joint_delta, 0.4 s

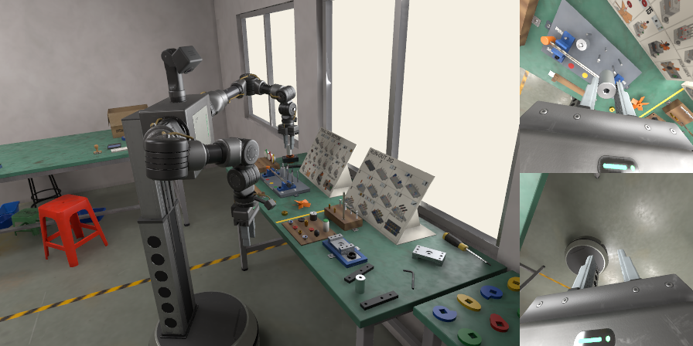R joints 116 70 -122 130 -79 2 -22, 364 -432 217, 0 0 -100, -17 -98 0, 41. L joints 114 64 -123 102 -77 8 0, 460 492 224, 0 0 -100, 80 -60 0, 29. Torso joints 811. Base. Camera 542 -1391 810, -12 92 -36, 99 11 -7

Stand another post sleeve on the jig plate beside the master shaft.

R501501500500499500499500 L439527460491584449461471 B500500500
